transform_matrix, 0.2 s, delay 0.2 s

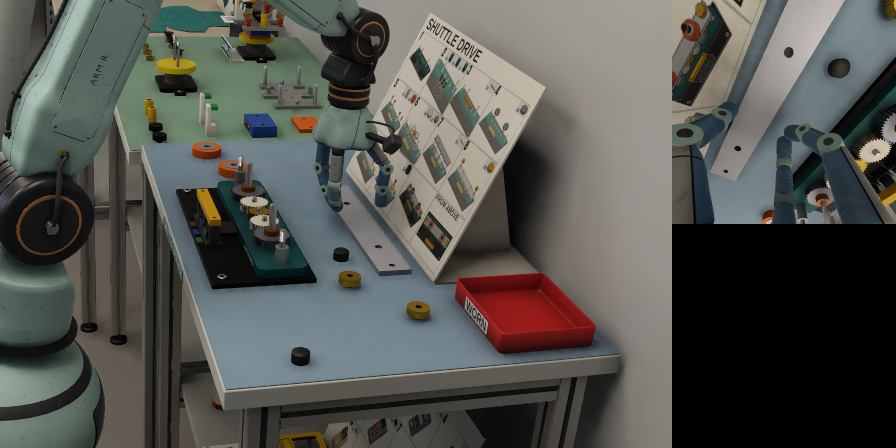R 401 121 50, -1 0 -100, -100 1 1, 39, tips 0 -65 147, 8 4 147, -7 4 147. Base. Camera -57 -1230 639, 29 87 -40, 96 -29 8
matrix: -0.005 -1.000 -0.011 0.401 -1.000 0.005 -0.003 0.121 0.004 0.011 -1.000 0.050; gripper: 0.039; thumb: 0.000 -0.065 0.147; index: 0.008 0.004 0.147; middle: -0.007 0.004 0.147
base: 0.000 0.000 0.000

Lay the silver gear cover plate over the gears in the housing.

matrix: -0.010 -1.000 -0.008 0.403 -1.000 0.010 -0.002 0.120 0.002 0.008 -1.000 0.045; gripper: 0.038; thumb: 0.000 -0.064 0.147; index: 0.008 0.005 0.147; middle: -0.007 0.004 0.146
